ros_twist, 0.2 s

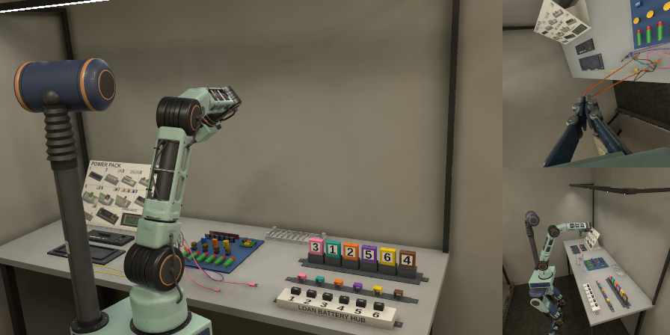R 415 366 1286, -30 74 -61, 13 -60 -79, 1. Base. Camera -633 -887 1644, 73 63 -26, 64 -77 -6

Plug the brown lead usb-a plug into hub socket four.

twist: {linear: {x: 0.000, y: 0.000, z: 0.000}, angular: {x: 0.00, y: 0.00, z: 0.00}}
gripper: {position: 0.000}
cmd_vel: {linear: {x: 0.000, y: 0.000}, angular: {z: 0.00}}
